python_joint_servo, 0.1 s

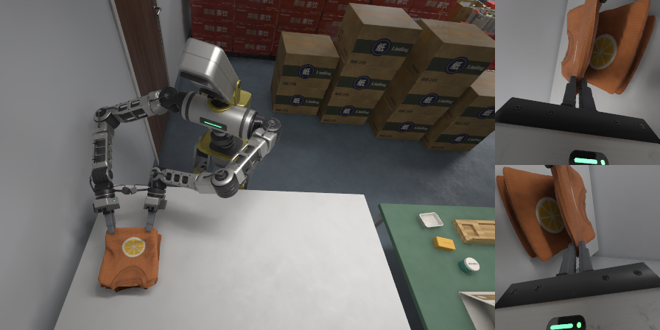R joints 54 60 -67 98 77 -26 -89, 571 -211 940, 67 52 -53, 49 23 84, 7. L joints 85 -11 -109 81 34 -92 31, 513 -90 938, 83 18 -54, -49 -23 -84, 7. Torso joints 422. Base. Camera 809 319 1892, -61 -13 -78, -33 94 10
right.servo_j([0.944, 1.046, -1.164, 1.713, 1.340, -0.454, -1.552])
right.gripper.move(0.007)
left.servo_j([1.486, -0.196, -1.910, 1.412, 0.585, -1.608, 0.546])
left.gripper.move(0.007)
torso.move(0.422)
base.move(0.000, 0.000, 0.000)

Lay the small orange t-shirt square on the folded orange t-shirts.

right.servo_j([0.898, 1.065, -1.172, 1.721, 1.341, -0.402, -1.573])
left.servo_j([1.451, -0.219, -1.934, 1.401, 0.562, -1.619, 0.572])
